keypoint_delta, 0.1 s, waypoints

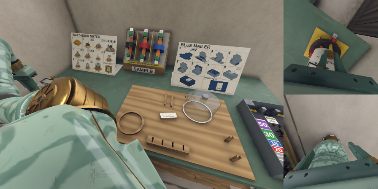R 216 929 -246, -1 100 0, -13 0 -99, 110. L -575 369 426, 0 100 0, -100 0 -5, 21. Base. Head 58 44. Camera 1369, 0 69 72, 100 0 0

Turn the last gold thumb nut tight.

R501500500 L500499500519500502477501499 B500500500 E499500
